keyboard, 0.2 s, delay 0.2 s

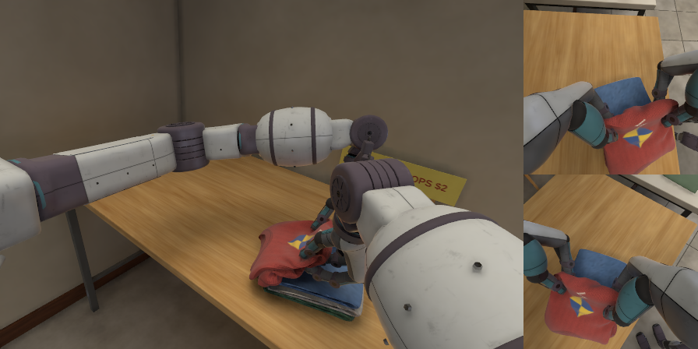R 146 398 429, -49 71 51, 72 66 -22, 4, tips 20 36 154, 30 60 154, 6 61 155. L 187 405 544, -70 70 -15, -71 -66 23, 0, tips 20 -41 154, 31 -62 155, 6 -61 154. Base. Camera 1321, 4 44 90, 100 -9 0

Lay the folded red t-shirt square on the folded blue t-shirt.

R> d10 f7 s3 i1 j2 x4 L> d9 f7 s3 j2 x1
